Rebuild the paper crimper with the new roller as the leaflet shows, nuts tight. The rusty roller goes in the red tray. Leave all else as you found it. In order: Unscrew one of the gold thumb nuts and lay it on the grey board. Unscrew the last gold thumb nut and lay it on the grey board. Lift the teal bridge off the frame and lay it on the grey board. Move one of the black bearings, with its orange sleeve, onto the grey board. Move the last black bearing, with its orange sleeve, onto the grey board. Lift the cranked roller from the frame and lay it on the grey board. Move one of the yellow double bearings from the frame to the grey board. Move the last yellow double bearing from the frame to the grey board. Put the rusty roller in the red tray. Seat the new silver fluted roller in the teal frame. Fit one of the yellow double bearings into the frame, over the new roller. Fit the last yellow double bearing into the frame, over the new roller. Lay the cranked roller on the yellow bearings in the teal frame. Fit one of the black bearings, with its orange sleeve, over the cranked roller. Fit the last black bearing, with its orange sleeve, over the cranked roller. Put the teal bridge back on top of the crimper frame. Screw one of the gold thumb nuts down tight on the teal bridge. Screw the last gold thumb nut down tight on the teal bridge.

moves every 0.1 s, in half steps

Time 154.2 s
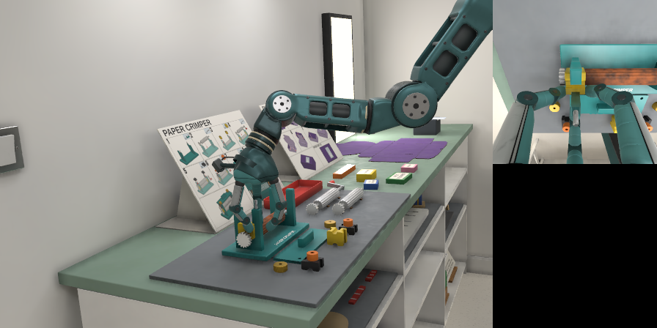C511 R505580512500600500586500552033t500476652i523513652m480511653e587524519

Rt500504499i496498499m502499499
Rt500508498i491495497m506497497
Rt500509498i489494496m507496496
Rt500508497
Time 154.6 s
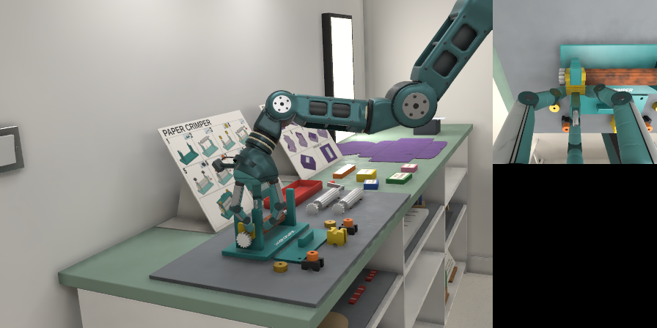C511 R505580512500600500586500552026t500478652i522513652m486508650e587524519

Rt500508497i490494496
hold
hold
R500490500
R502480500
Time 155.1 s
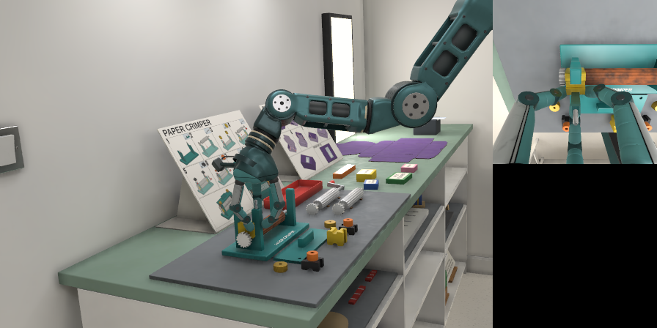C511 R505580512500600500586500552024t500478652i522513652m488507649e587524519

R500466500
R502460500
R500454500
R500454500t500509496i489494495m502499499
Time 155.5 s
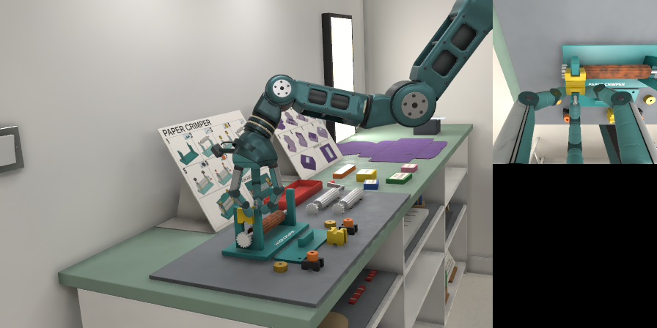C511 R505571512500600500586500552024t500478652i522512652m488507649e586524519

R500452500
R500452500
R500454500
R502456498
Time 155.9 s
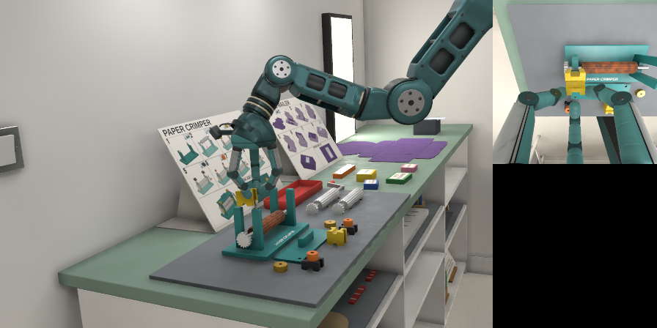C511 R505561512500600500586500552023t500478652i522513652m490506648e584523519

R509462497
R519470497
R535484494
R552494490
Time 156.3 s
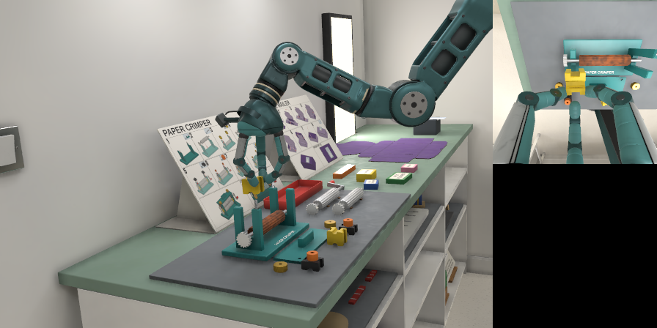C511 R511556511499600500586500552023t500478652i522513652m490506648e586524518

R567510487
R576522484
R584540483
R588552482
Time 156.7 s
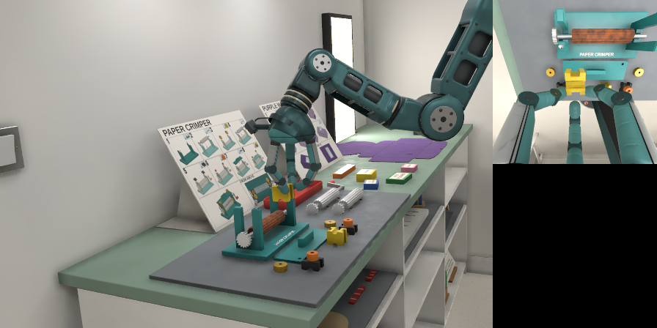C511 R524560508499600500586501552023t500478652i522513652m490506648e599532517

R584564483
R575572486
R560574490
R546574491
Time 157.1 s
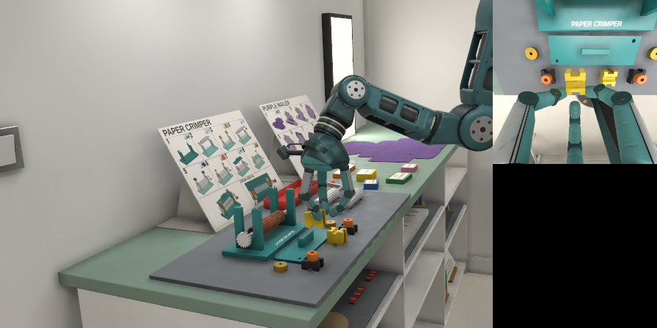C511 R541576505500600500586500552023t500478652i522513652m490506648e618538516

R529566495
R519558497
R509546497
R504534499
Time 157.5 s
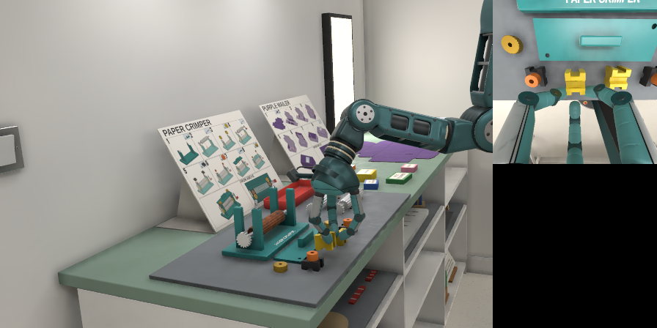C511 R544588504500600500586500552023t500478652i522513652m490506648e625539516

R502524500
R500516500
hold
hold
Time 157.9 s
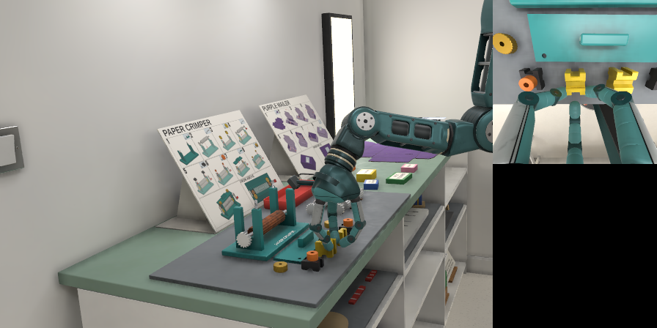C511 R545590504500600500586500552023t500478652i522513652m490506648e625540516

R500500500
hold
Rt500507498i491496497
Rt500502499i497499499
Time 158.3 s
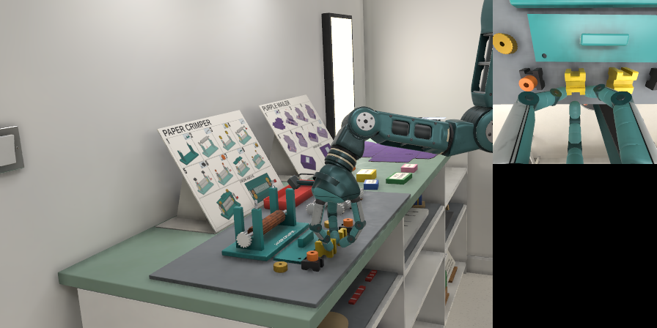C511 R545590504500600500586500552023t500478652i522513652m490506648e626540516

Rt500499500i501500500
Rt500499500i501501500m499501500
Rt500498500i501501500m498501501
Rt500498500i502501500m497502501
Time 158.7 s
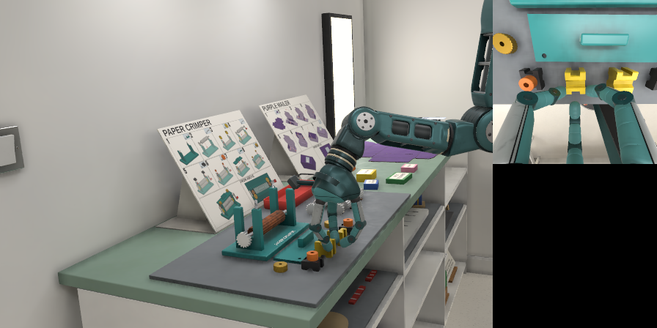C511 R545590504500600500586500552027t500476652i524514653m489507648e626540516

Rt500497499m497502500
hold
Rt500498500m493504502
R500492500i499499500m492505503
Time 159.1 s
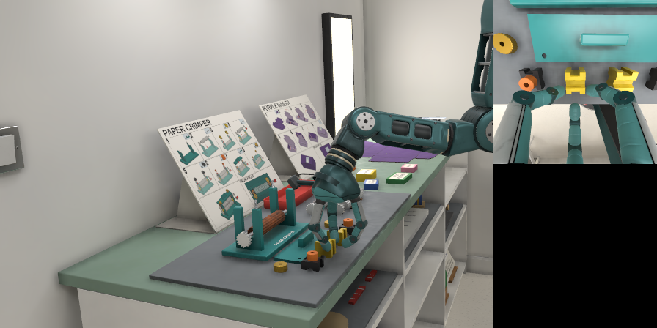C511 R545590504500600500586500552033t500473652i525514653m484509649e626540516

R500484500m492505504
R498470500m494503502
R498458502t500499500i501500500m496503501
R490448509t500493500i506503500m492505500
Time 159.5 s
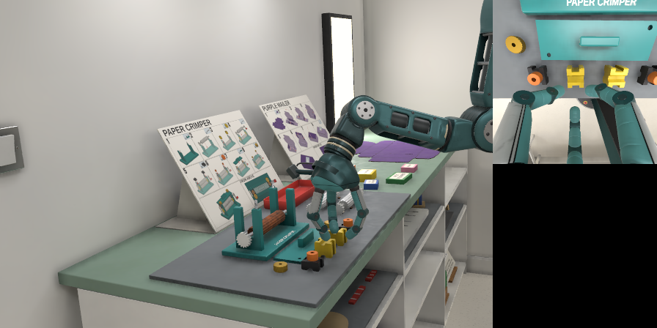C511 R544583504500600500586500552039t500472652i524514653m476514652e625539516

R479444517t500492500i507504500m492505500
R463444528
R447448540
R433454552
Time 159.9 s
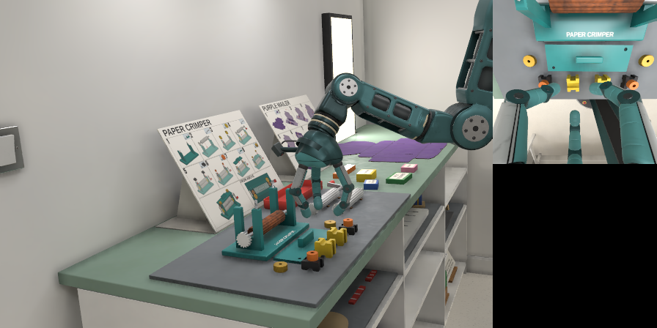C511 R538573510499600500586500552054t500465652i531518653m469518652e615538517

R426460559
R421466562
R423472562
R428478557
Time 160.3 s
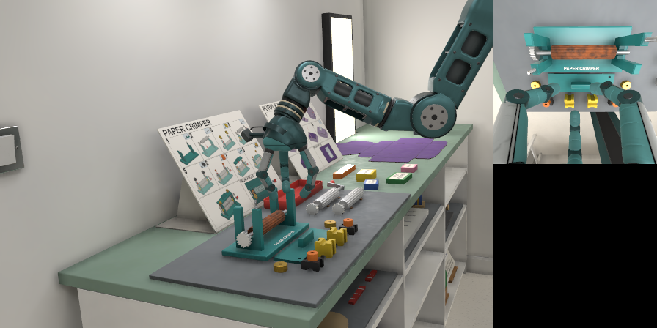C511 R520566523500600500586500552055t500464652i531518653m469518652e598531522

R437484551
R447488542
R458490534
R470494525
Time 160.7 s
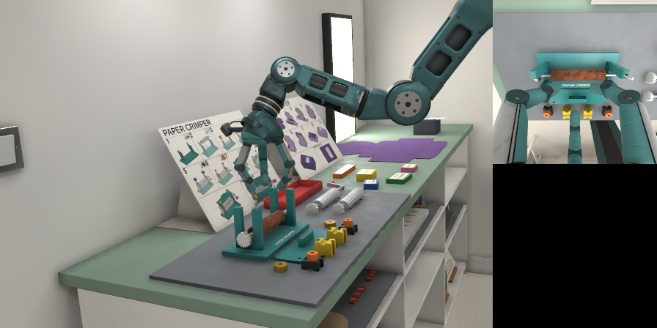C511 R510563532500600500586500552055t500464652i531518653m469518652e587524527

R477496518
R486498510
R495498503
hold
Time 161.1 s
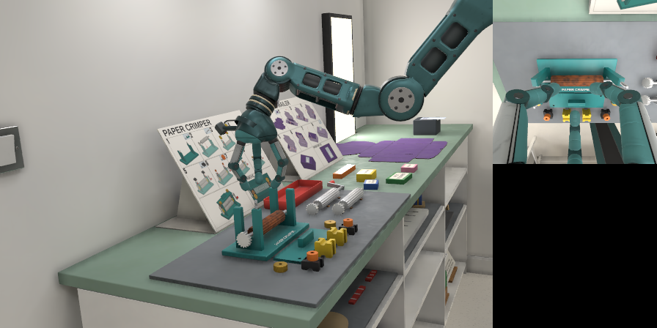C511 R507563534500600500586500552055t500464652i531518653m469518652e585522529

hold
hold
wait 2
R500506500
R500514500
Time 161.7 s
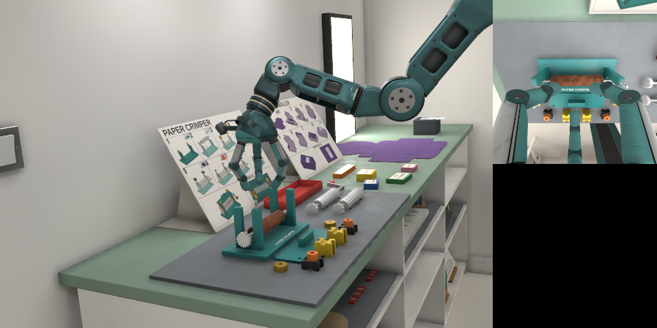C511 R507563534500600500586500552055t500464652i531518653m469518652e585522529

R500524500
R498530500
R500540500
R500548500
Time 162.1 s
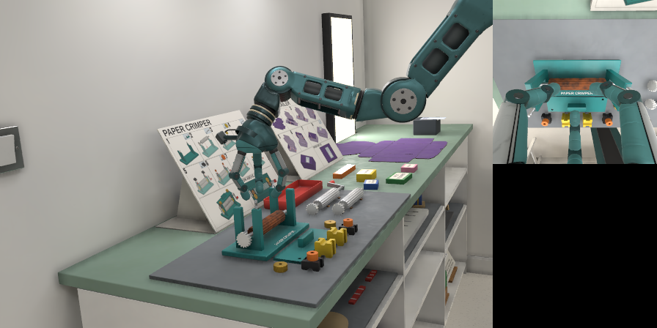C511 R507568534500600500586500552055t500464652i531518653m469518652e586523528

R500552500
R500554500
R500550500
R500544500
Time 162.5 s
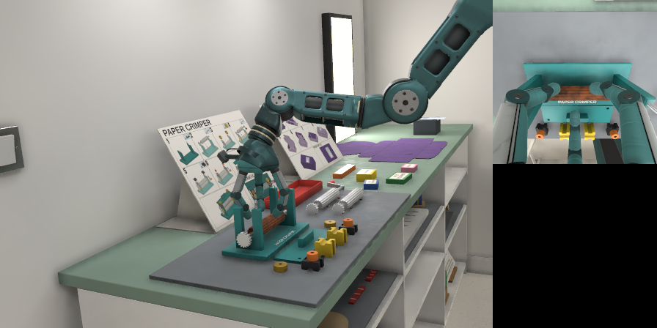C511 R507581534500600500586500552055t500464652i531518653m469518652e586523528

R500536500
R500528498
R500520500
R500514500
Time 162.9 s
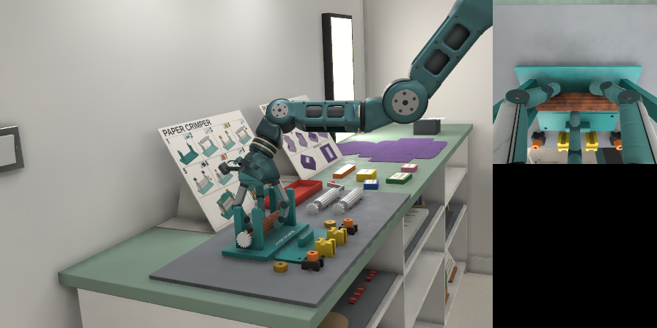C511 R507587533500600500586500552055t500464652i531518653m469518652e586523528

R500508500
hold
hold
Rt500502500i497498500m502499500
Rt500508500i492496500m507496500
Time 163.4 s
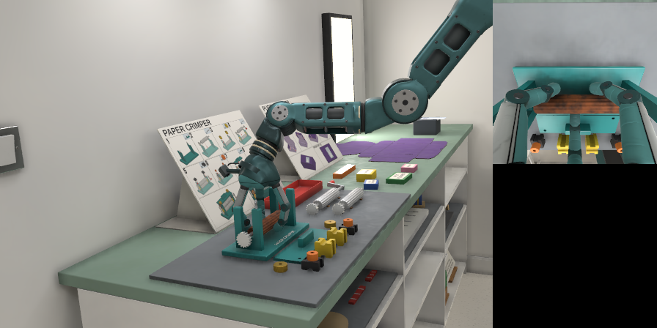C511 R507588533500600500586500552054t500465652i531518653m469518652e586523528

Rt500511500i489494500m510494500
Rt500511500i491495500m510494500
Rt500505500m499500500
Rt500502499i496498498m504498498
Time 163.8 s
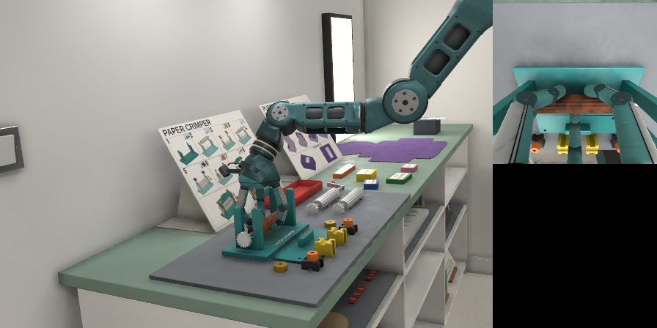C511 R507588533500600500586500552038t500474653i523513653m474515653e586523528

Rt500506497i490494495m511494495
R502500500t500508496i488493494m514492495
Rt500507497
Rt500507498m514492495
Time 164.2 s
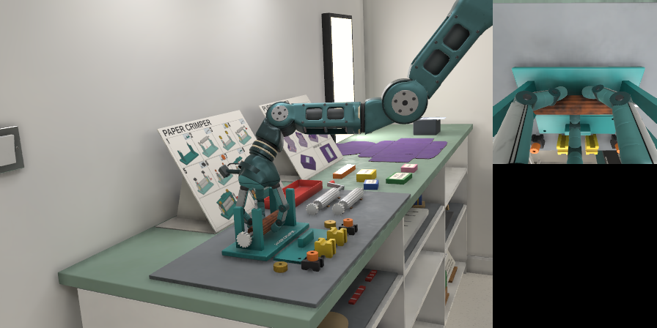C511 R507588534500600500586500552033t500477651i519511651m475515653e586523528

Rt500507498i489494495m515491494
Rt500508497i487493494m517490493
Rt500509496i486492493m519489492
R502496498
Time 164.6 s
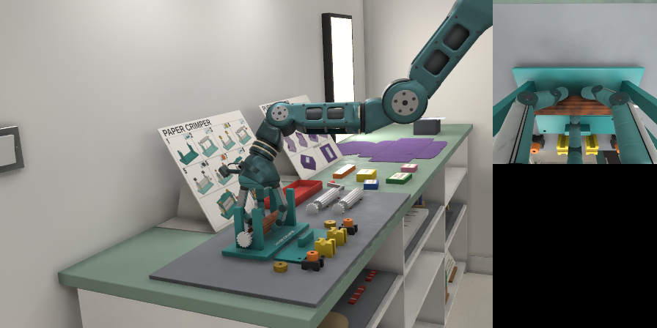C511 R507588534500600500586500552031t500479651i518510651m474515653e586523528

R502488498
R502478498
R500462500
R498448500
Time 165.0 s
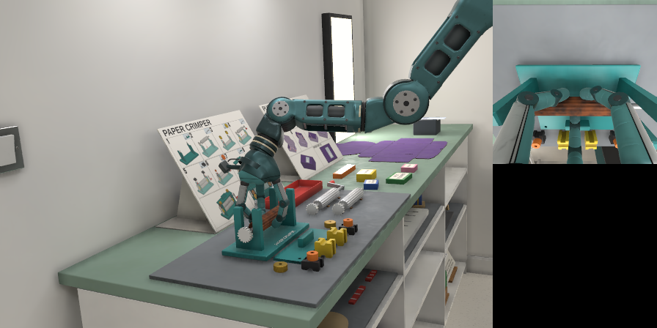C511 R507584533500600500586500552029t500481650i516509650m474515653e587524528

R498436502
R500430502
R499424504
R501420506
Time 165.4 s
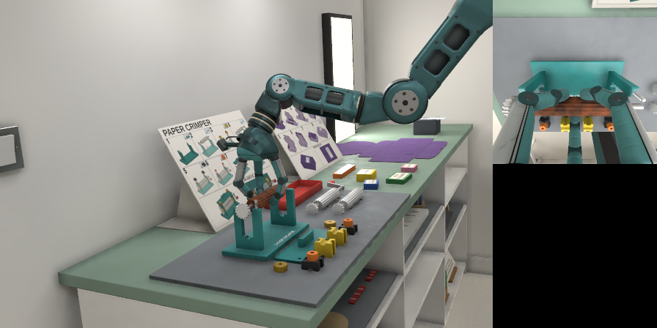C511 R507573534499600500586500552028t500481650i516509650m474515653e586523528

R505418517
R509418532500500500500
R514426553
R517438570502500502500
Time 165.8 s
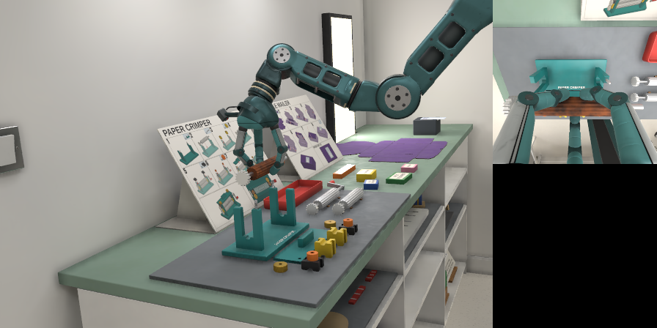C511 R509554540499600500586501552028t500481650i516509650m474515653e584521532

R521454584
R525466595502500502500
R527478606501500504500
R527490608503500505500
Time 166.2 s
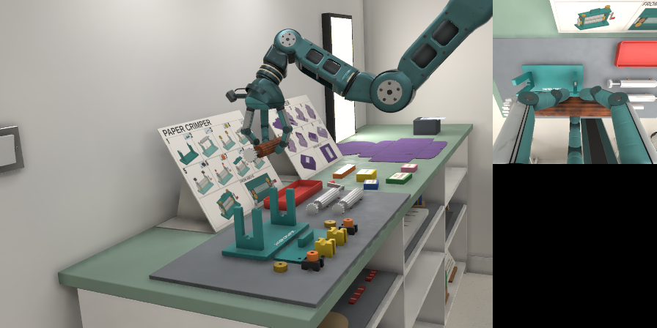C511 R513547559496600502585503552028t500481650i516509650m474515653e584518542

R527500608
R525506605504500503500
R527512606503500505500
R528516604503500505500
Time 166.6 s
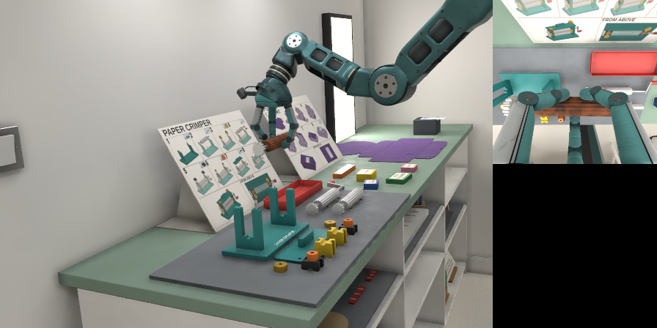C511 R518548579494600503585503552028t500481650i516509650m474515653e587515552

R528518604501500504500
R528522604501500504500
R526524602503500505500
R525524595
